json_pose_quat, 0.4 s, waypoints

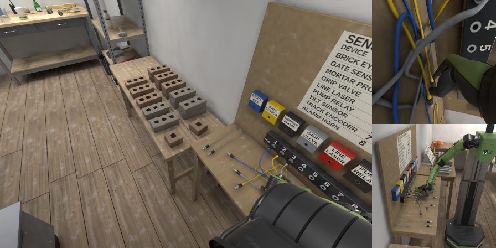R 33 -622 831, -73 -7 -68, 5 -100 5, 14, tips 12 27 124, 15 68 126, 6 44 74, -10 40 66. Base. Head -34 46. Camera 117 -45 1624, 58 -39 -72, -56 -83 0
{"arm": {"position": [0.033, -0.622, 0.831], "rotation": [0.033, 0.917, 0.013, -0.398], "gripper": 0.014, "thumb": [0.012, 0.027, 0.124], "index": [0.015, 0.068, 0.126], "middle": [0.006, 0.044, 0.074], "ring": [-0.010, 0.040, 0.066]}, "base": [0.000, 0.000, 0.000], "head": [-0.599, 0.800]}

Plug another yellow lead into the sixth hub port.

{"arm": {"position": [0.031, -0.622, 0.830], "rotation": [0.033, 0.917, 0.014, -0.397], "gripper": 0.013, "thumb": [0.018, 0.029, 0.124], "index": [0.015, 0.064, 0.125], "middle": [0.006, 0.044, 0.075]}, "base": [0.000, 0.000, -0.001], "head": [-0.595, 0.798]}
